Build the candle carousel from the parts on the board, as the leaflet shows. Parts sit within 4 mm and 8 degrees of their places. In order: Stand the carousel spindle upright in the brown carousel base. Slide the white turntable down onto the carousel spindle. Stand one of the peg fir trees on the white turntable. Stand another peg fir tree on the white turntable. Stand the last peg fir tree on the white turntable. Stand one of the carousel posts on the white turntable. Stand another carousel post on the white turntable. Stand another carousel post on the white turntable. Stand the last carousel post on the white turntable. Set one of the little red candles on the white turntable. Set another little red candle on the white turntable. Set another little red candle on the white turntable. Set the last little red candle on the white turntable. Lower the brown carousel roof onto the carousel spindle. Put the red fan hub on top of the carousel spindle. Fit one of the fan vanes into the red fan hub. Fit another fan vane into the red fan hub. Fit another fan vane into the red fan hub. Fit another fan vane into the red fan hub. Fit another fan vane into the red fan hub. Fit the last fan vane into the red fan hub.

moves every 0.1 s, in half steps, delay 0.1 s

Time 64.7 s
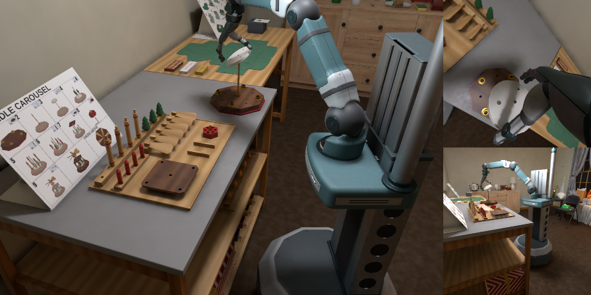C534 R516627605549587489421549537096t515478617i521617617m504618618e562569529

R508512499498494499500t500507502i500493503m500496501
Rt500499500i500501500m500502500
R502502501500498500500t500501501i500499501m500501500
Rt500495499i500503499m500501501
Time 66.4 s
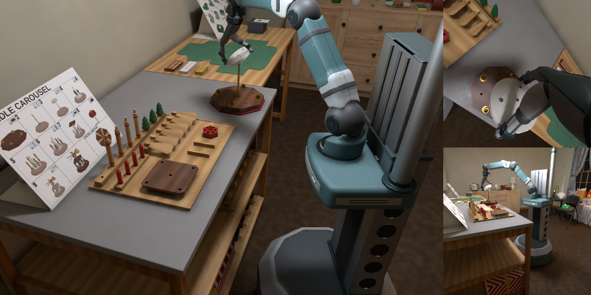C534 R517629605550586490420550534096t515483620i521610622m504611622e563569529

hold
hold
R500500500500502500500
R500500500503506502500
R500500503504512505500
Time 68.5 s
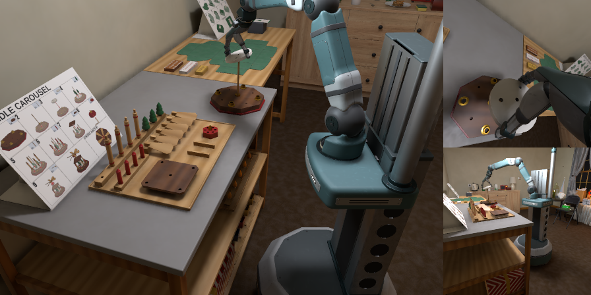C534 R517628607518598490439520577096t515483620i521609622m504610623e572559517

R503498500506516512500
R502498501505516513500
R503498500505516513500
R503498500505514513500
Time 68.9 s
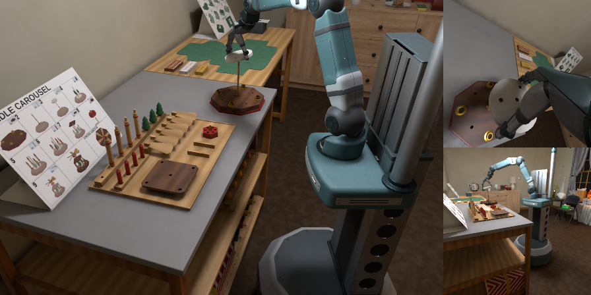C534 R517628607508599492448511584096t515483620i521609622m504610623e574557514

R503498500504514512500
R503498500504514512500
R503500500505514513500
R504500498505514513500
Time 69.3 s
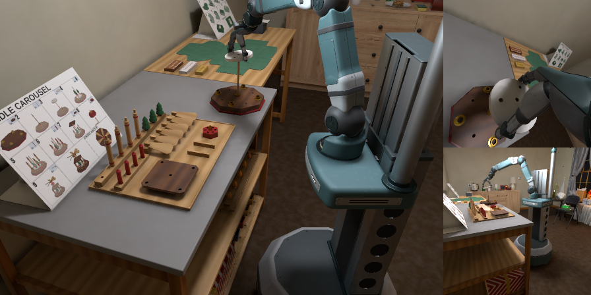C534 R517628607499600494455504589096t515483620i521609622m504610623e576555511

R504498501505514513500
R504498501502514514500
R503498500504512512500
R503500500503510509500t500504501m501496501
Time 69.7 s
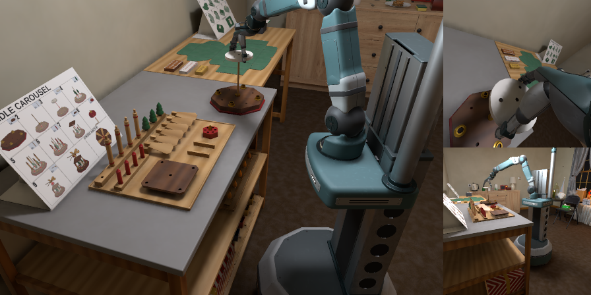C534 R517628607487599499466497594096t515483620i521609622m504610623e578554508

R503500500501506506500
R500500500500502503500
hold
hold
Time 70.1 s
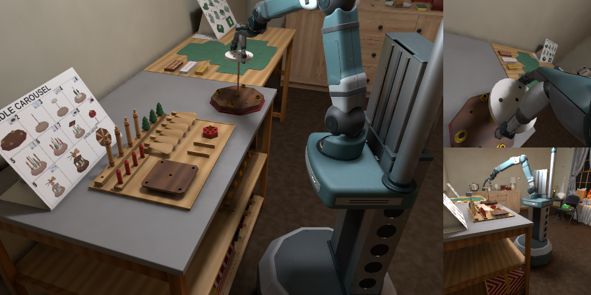C534 R517628607483599501470494595096t515483620i521609622m504610623e579553506

hold
R500504500
R500508500501498498500
R500512500
R500512500501498498500
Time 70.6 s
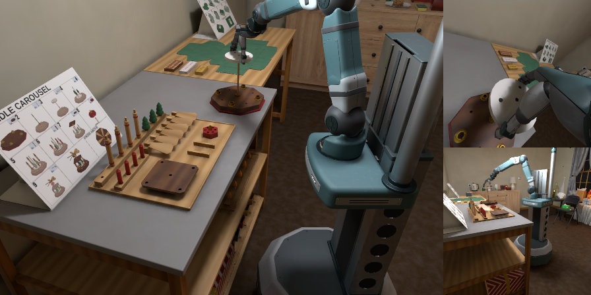C534 R517629608483599501469494595096t515483620i521609622m504610623e579553507

R500512500
R500510500500498497500
R500508500
R500504500
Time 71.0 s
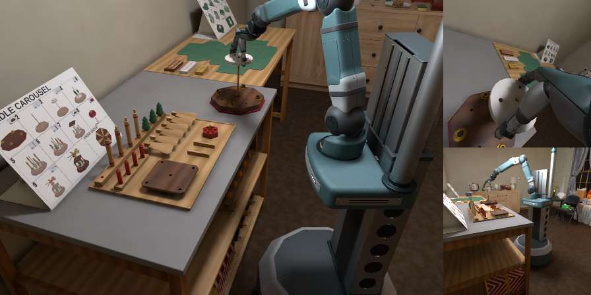C534 R517632608485599501468494594096t515483620i521609622m504610623e578554507

hold
hold
Rt500503501i501502499m500494501
Ri502502499m499494501
Ri502502499
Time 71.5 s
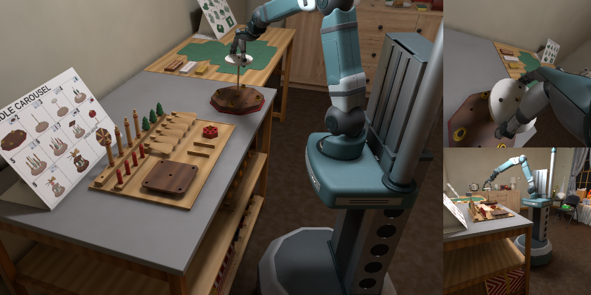C534 R517632608485599501468494594096t515483620i521610622m504610623e578554508

Ri502502499m500494501
Rt499503500i501502499
Ri500502499
Rt498502500i499502498
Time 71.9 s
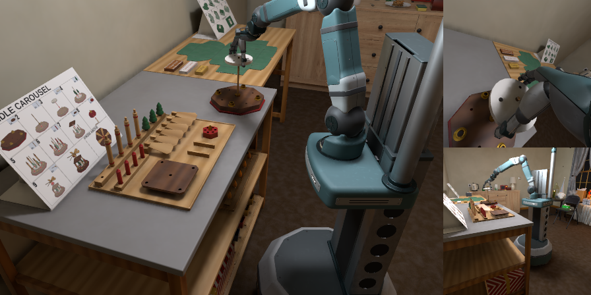C534 R517632608485599501468494594096t516483620i524613621m504610623e578554508

hold
hold
hold
R500504500500504503500
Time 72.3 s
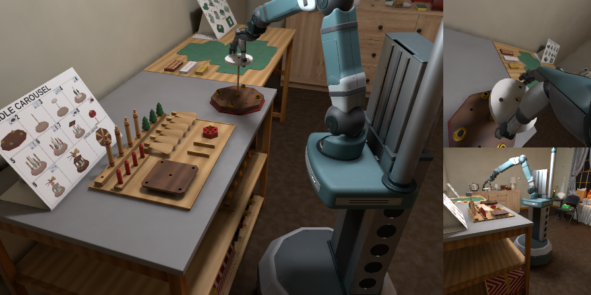C534 R517632608485599501468494594096t515483620i523614619m504610623e578554508

R503508500501508508500
R503510500500510510500
R502510501499512512500
R502510501499512512500
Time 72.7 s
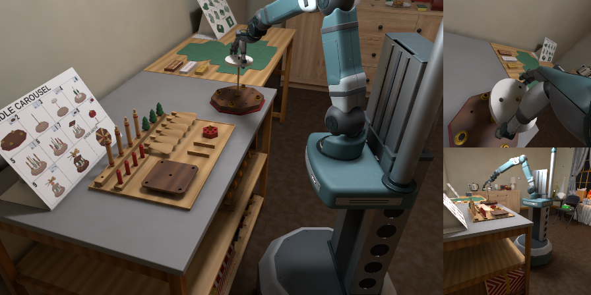C534 R518633607480598502473493596096t515483620i523615619m504610623e579554507

R503510500499512512500
R503510500499512512500
R500510500499510512500
R500512500499510512500
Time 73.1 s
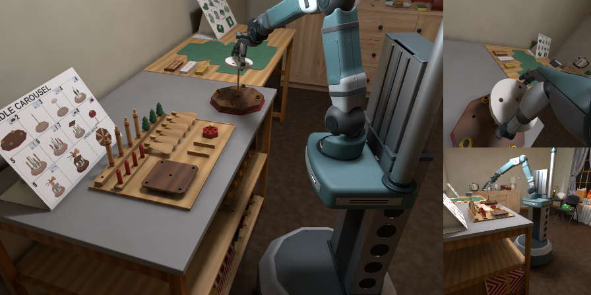C534 R518636608472596504482491598096t515483620i523615619m504610623e579553507

R502510501499510512500
R503512500499510512500
R503512500499510512500
R502514501499510512500
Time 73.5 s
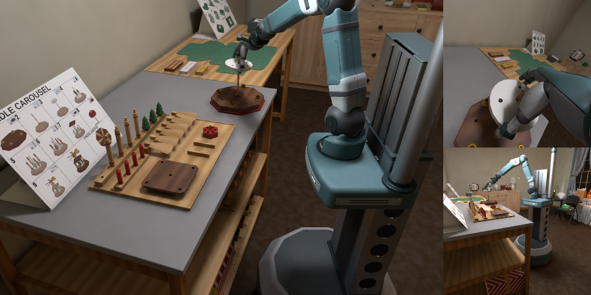C534 R517638608464593506491490599096t515483620i523615619m504610623e579553507

R502518501499510512500
R500536500499508509500
R500554500498506506500
R499566502
